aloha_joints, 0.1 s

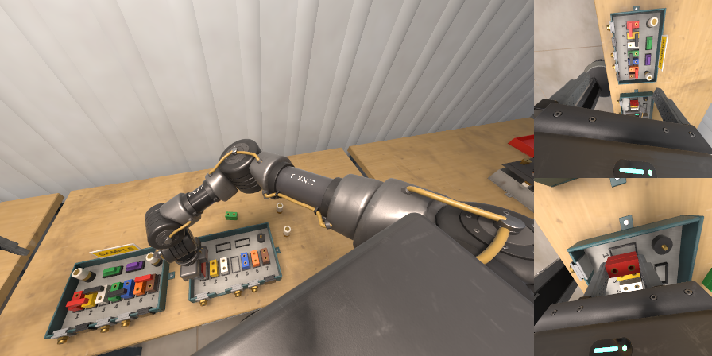R joints 75 -14 -112 80 -70 -11 110, 398 72 70, 0 -1 -100, 96 -27 0, 49. L joints 132 52 -127 124 -74 19 -147, 430 371 373, 0 0 -100, 84 -54 0, 110. Torso joints 913. Base. Head -28 49. Camera 119 -36 756, 58 -32 -75, -48 -88 0
[2.306, 0.908, -2.223, 2.157, -1.300, 0.333, -2.563, 1.00, 1.303, -0.236, -1.957, 1.394, -1.214, -0.199, 1.915, 0.45, 0.913, 0.000, 0.000, 0.000, -0.497, 0.851]

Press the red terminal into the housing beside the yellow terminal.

[2.305, 0.907, -2.223, 2.157, -1.299, 0.333, -2.562, 1.00, 1.274, -0.237, -1.976, 1.360, -1.181, -0.215, 1.876, 0.36, 0.913, 0.000, 0.000, 0.000, -0.497, 0.851]
